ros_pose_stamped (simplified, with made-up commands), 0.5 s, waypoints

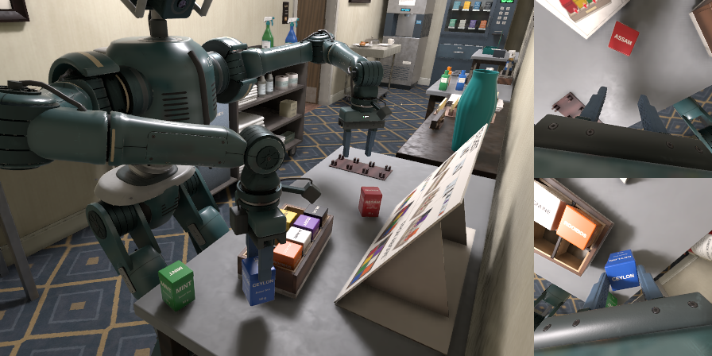R 457 -212 111, 1 0 -100, 82 -57 1, 46. L 439 291 147, 0 0 -100, -74 -67 0, 53. Base. Camera 732 -622 516, -48 76 -44, 84 55 2
right_pose: {position: {x: 0.4569, y: -0.2122, z: 0.1109}, orientation: {x: 0.886, y: 0.464, z: 0.002, w: 0.002}}
right_gripper: {position: 0.0459}
left_pose: {position: {x: 0.4389, y: 0.2915, z: 0.1471}, orientation: {x: -0.914, y: 0.406, z: 0.001, w: 0.001}}
left_gripper: {position: 0.0531}
base: {forward: 0.0000, left: 0.0000, turn_left: 0.000}

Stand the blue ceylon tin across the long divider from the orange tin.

right_pose: {position: {x: 0.4283, y: -0.1653, z: 0.1719}, orientation: {x: 0.987, y: 0.161, z: 0.002, w: 0.003}}
right_gripper: {position: 0.0420}
left_pose: {position: {x: 0.4391, y: 0.2916, z: 0.1470}, orientation: {x: -0.914, y: 0.406, z: 0.001, w: -0.001}}
base: {forward: -0.0006, left: -0.0002, turn_left: 0.000}
